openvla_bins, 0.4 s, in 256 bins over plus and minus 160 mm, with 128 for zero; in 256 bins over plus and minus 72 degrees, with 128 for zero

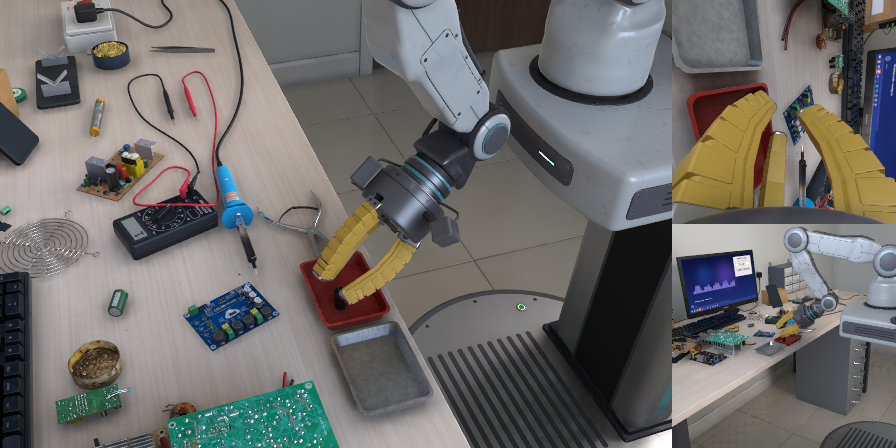R -5 67 842, -67 74 -1, -45 -42 -79, 27. Camera 645, 0 -76 -65

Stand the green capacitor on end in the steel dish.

104 105 106 158 105 124 86
